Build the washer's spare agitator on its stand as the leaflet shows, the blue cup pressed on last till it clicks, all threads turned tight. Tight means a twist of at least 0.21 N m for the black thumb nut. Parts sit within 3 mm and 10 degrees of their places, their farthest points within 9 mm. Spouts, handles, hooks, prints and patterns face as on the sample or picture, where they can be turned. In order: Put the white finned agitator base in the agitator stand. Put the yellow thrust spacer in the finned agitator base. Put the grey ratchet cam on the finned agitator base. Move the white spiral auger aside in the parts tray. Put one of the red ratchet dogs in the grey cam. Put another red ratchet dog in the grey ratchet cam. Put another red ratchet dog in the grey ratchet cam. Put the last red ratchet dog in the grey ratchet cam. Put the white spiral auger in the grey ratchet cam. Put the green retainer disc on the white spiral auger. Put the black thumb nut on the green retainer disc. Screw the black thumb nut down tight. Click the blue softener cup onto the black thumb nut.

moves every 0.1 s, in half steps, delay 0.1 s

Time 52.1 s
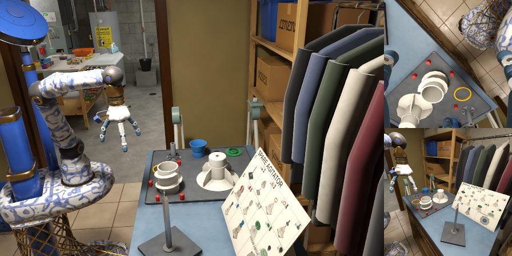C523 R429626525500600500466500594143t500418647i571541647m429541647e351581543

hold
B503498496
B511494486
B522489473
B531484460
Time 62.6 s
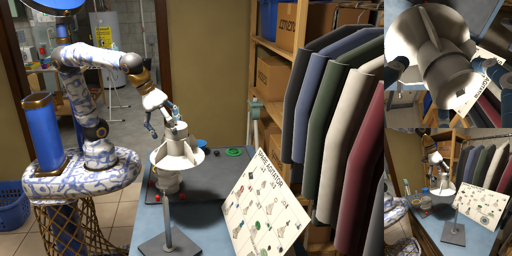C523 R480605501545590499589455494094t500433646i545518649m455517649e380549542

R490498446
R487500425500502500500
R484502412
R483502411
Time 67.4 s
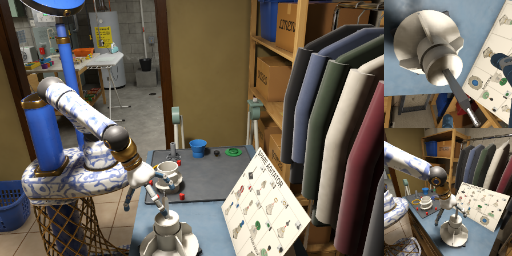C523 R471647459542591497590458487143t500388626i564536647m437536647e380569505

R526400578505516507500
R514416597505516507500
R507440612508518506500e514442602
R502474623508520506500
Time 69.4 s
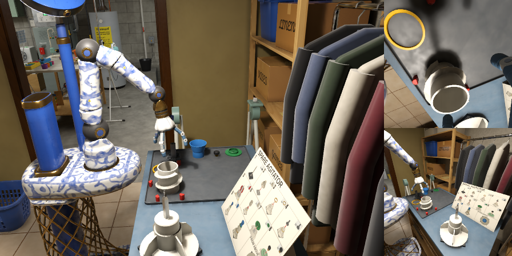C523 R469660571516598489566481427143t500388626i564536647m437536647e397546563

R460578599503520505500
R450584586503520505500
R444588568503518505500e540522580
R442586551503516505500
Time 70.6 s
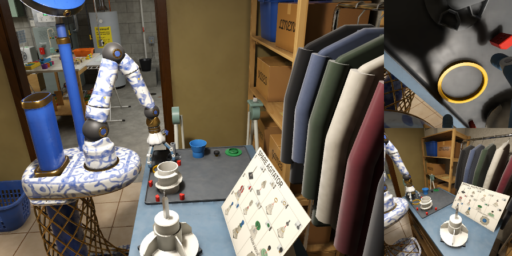C523 R451690596507599488549486414143t500388626i564536647m437536647e414553591

R494524495
R497528497
R498526499
R500518497
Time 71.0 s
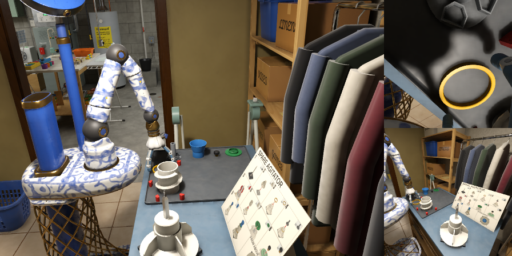C523 R450695595507599488549486414143t500388626i564536647m437536647e417556594

R498510499
R501508498503500500500
Rm502499501
hold
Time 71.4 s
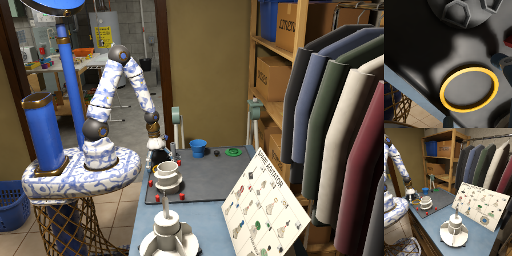C523 R450696595506599486549485414143t500388626i564536647m434538645e419557596

hold
R500508497
R500510497
Rm502499501
R501508498
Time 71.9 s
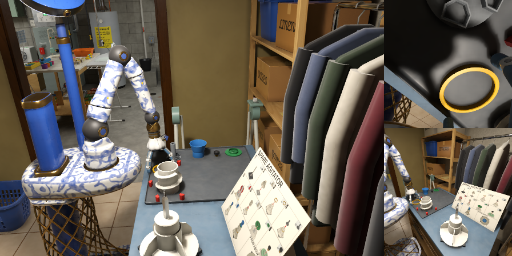C523 R449696595505599486549485414143t500388626i564536647m432540644e419558596

hold
Rm504497502
Ri495498500m503498503
Ri489494502m502498502
Ri489494502
Ri489494502
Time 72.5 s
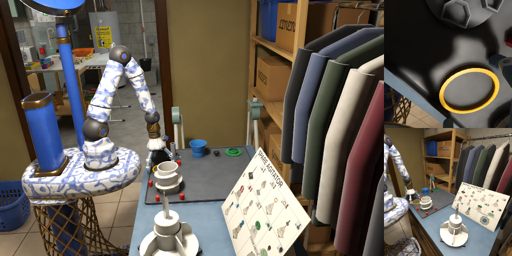C523 R450697595505599486549485414143t500388626i559534647m430541644e419558596

Ri489494501
Ri489494501
Ri490494501
Ri490493501
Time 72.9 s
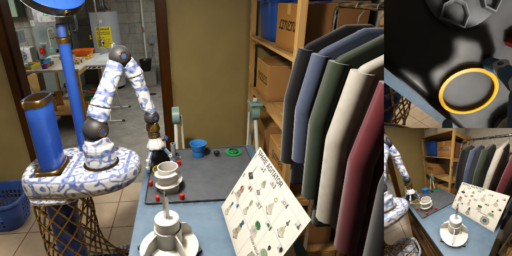C523 R450697595507599487549485414143t500388626i553531648m428540644e419558596

Ri490493500
Rm504499502
hold
hold
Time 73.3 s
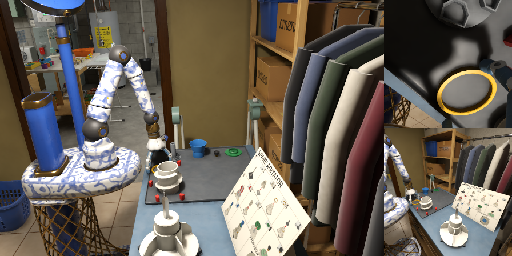C523 R450697595507599487549485414143t500388626i549529648m428540644e419557596

R500490500
R500470497
R506438487
R510408475
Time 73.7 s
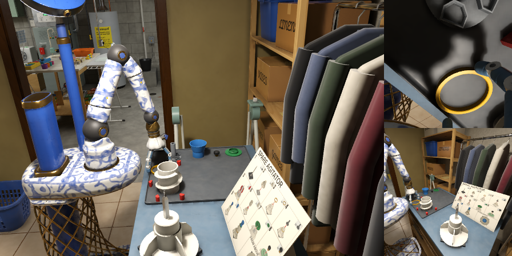C523 R450694595507599488549486414143t500388626i543524648m431539645e417556594

R510412472
R506452484
hold
hold
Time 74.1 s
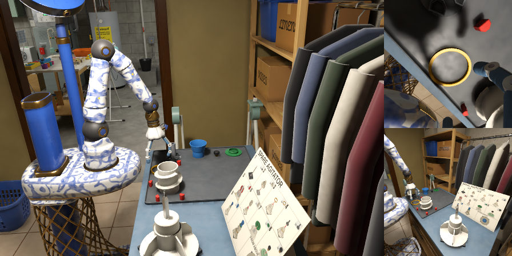C523 R451679591507599489549487414143t500388626i542524648m432539646e406548579

R500500500500500500500i510507500m505498501
hold
Ri510506499
Ri511506498
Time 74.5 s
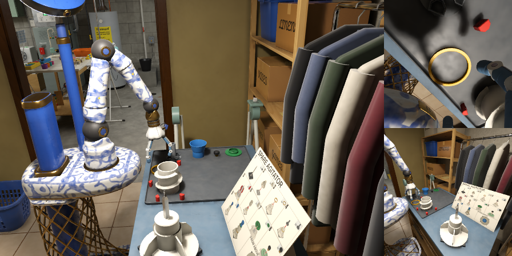C523 R452679591507599489549487414143t500388626i549528648m435538646e407548579

Ri509505499
Ri507504499
Ri505503500
Ri504502500
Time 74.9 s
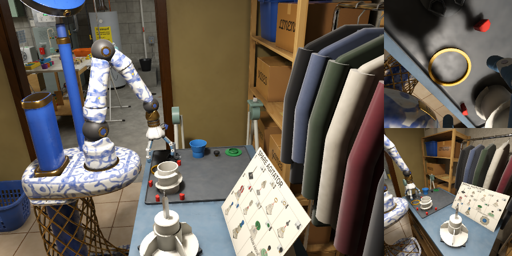C523 R452679591507599488549487414143t500388626i559534647m436537647e407548579

hold
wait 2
R497508503500504500500
R495520509500510500500
R493536518500518500500
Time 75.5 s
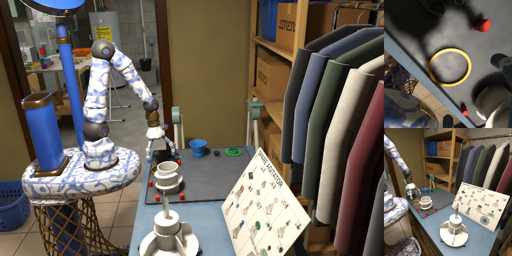C523 R451679591507599488548487413143t500388626i563536647m436537647e407549580

R492544522500522500500
R492540519500518500500
R493528512500514500500
R496514505
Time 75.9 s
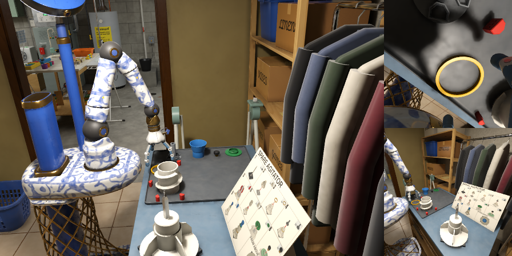C523 R450688595505599487536486408143t500388626i563536647m436537647e412552589

R499504502
hold
hold
R500506500
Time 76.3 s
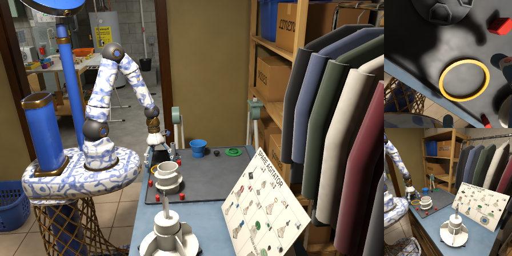C523 R449689595505599487533486407143t500388626i563536647m436537647e414553591

R500516497
R501526498
R500530500
R500526500
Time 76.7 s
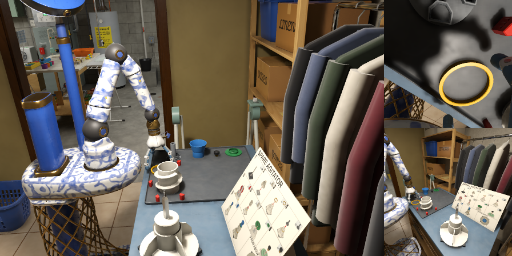C523 R449693595504599487533486407143t500388626i563536647m436537647e416555593

R500518500
R498510499
Rt500501501
hold
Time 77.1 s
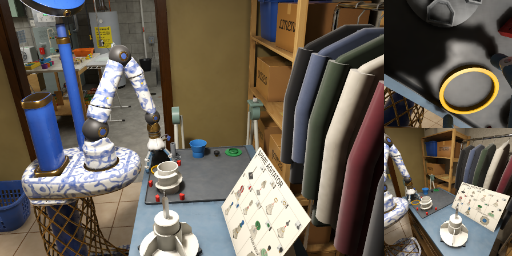C523 R449696595504599488533488406143t500388626i563536647m436537647e419557595

Rt500502502
hold
R500504500t500503503
R498506499t500504503
Rt500505503
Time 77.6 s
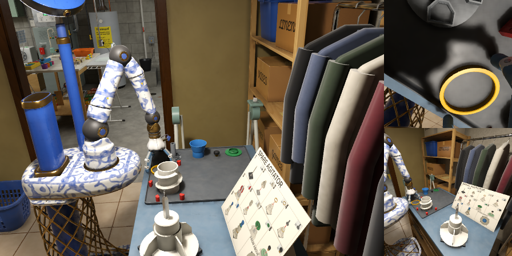C523 R449696595504599489533488406143t500388626i563536647m436537647e420557594

Rt500505504
Rt500506504
R500506497t500506505
Ri496498500m505497501
Rt500506505i489494502m511494502
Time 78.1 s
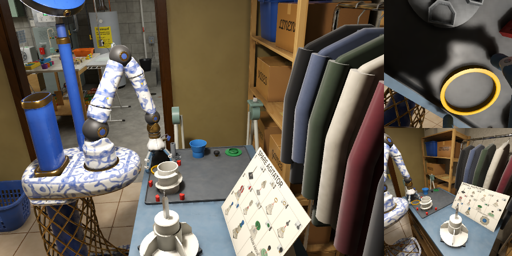C523 R449696596504599490533489406143t500389627i563536647m437537647e420557594

Rm511494502
Rt500507506i489494502m511494502
Ri490494501m511494502
Ri489494501
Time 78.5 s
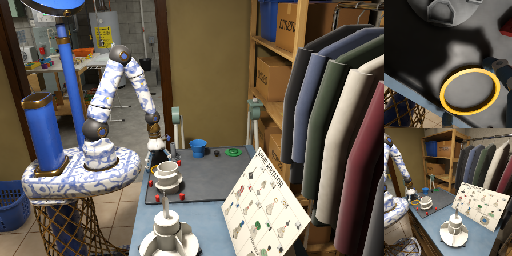C523 R449696595504599490533489406143t500389627i553531649m442533648e420557594

Ri489494500m510496501
Rt500506505i489494500m510497501
hold
hold
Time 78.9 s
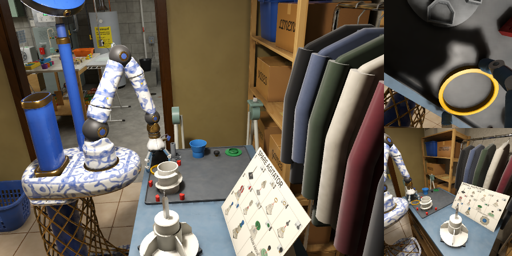C523 R449696595504599490533489406140t500390628i550528649m442531648e420557594

R501490498
R501468496
R505434481t500496496
R511408465496496499500t500494495i492497500
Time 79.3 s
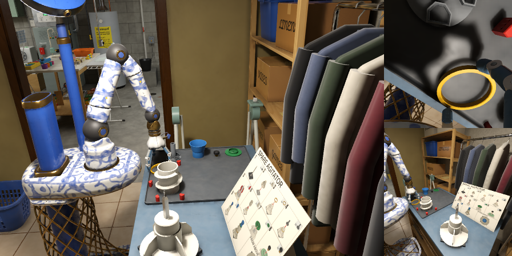C523 R450692595504599488533487407129t500395633i546525649m449529649e417555593

R515396453498494499500t500494495i493497500m502499500
R512428466t500498497
Rt500498498
Rt500499499
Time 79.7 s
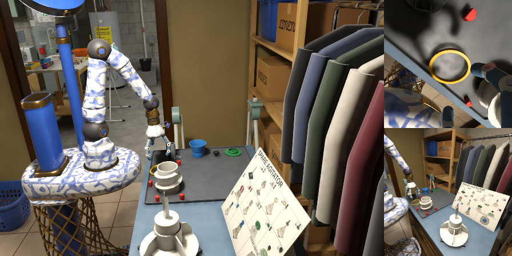C523 R452675587505599488536487408126t500388627i539522649m452528649e404547576

Rt500501500
hold
Rt500501500
hold
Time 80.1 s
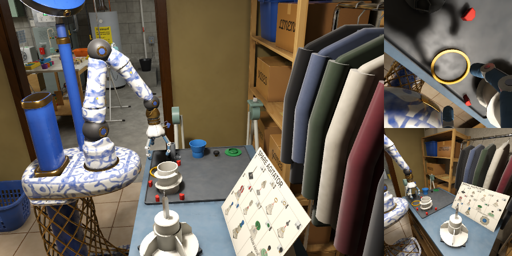C523 R452675588505599487536486408125t500389626i538522649m452528649e404547576

hold
hold
Ri505503498m493504498
Ri510506500m489506498
Ri510506500m489506498
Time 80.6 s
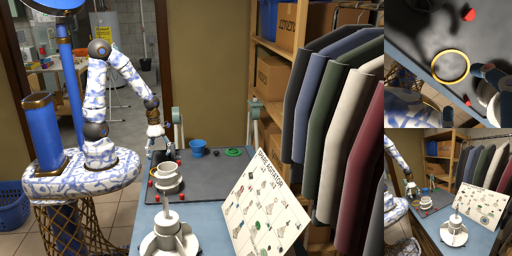C523 R452675588505599487536486408126t500389626i539522649m452528649e404547576

Ri510506500m492504499
Ri510506499m494503499
Ri510506498m495502499
Ri510506498m497502500
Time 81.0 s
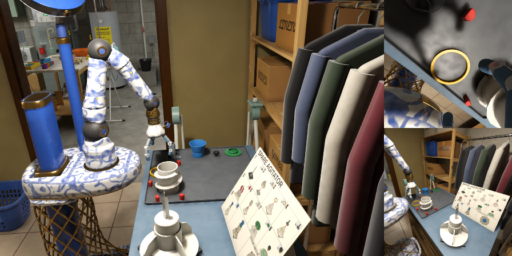C523 R452675588505599487536486408143t500389626i551529648m440535647e404547576

Ri508505499
hold
Ri504502500
hold
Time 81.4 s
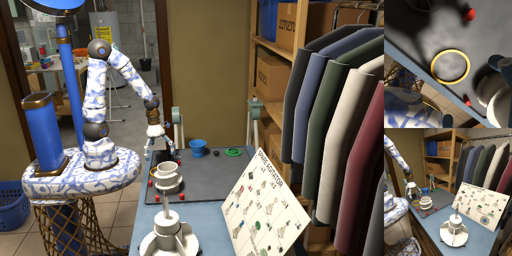C523 R452675588505599487536486408143t500389626i561535647m437537647e404547576

hold
R499512502500504500500
R496526505500510500500
R494548511500520500500
R493562512500526500500
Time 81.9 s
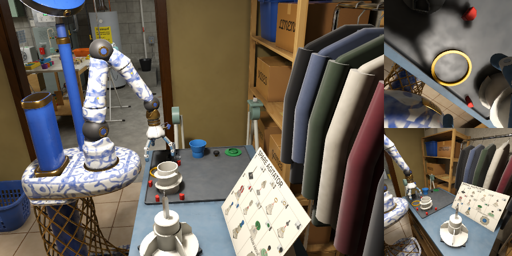C523 R452678588505599487533486406143t500389626i563536647m437536647e406548578

R494556511500522500500
R495536506500516500500
R496516502
R499506502
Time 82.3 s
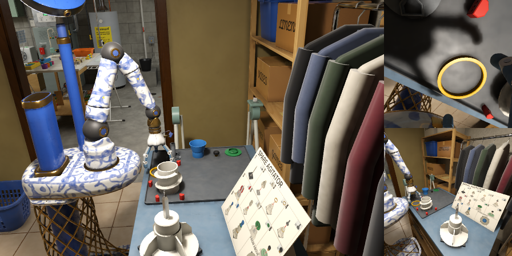C523 R450688590503599486518486403143t500389626i563536647m437536647e414553589

hold
hold
R500506500
R500516500
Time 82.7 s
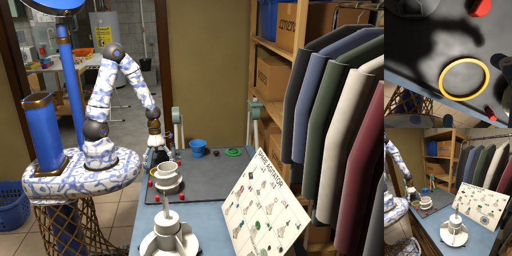C523 R450689590503599486517486402143t500389626i563536647m437536647e414553590

R502526501
R502530501
R500526500
R498518499
